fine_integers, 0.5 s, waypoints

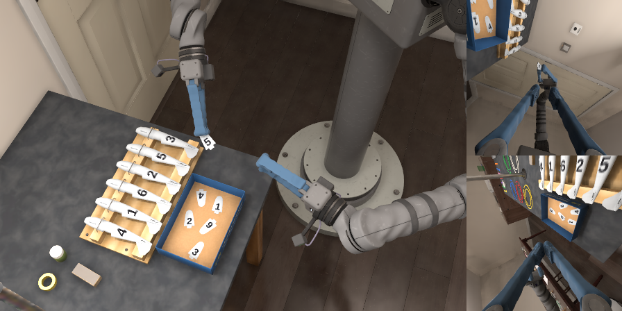R 596 32 218, 38 75 -54, -36 -41 -84, 0. L 528 200 235, 30 -96 1, 22 7 97, 22. Camera 837 631 1217, -23 -44 -87, -84 54 -5
59561,3205,21763,-20446,6401,-1887,0,52781,20026,23484,15093,4132,508,2200

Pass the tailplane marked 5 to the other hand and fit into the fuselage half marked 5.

63225,474,19141,-25028,10410,-4397,0,52766,20110,23515,15098,4125,498,2200
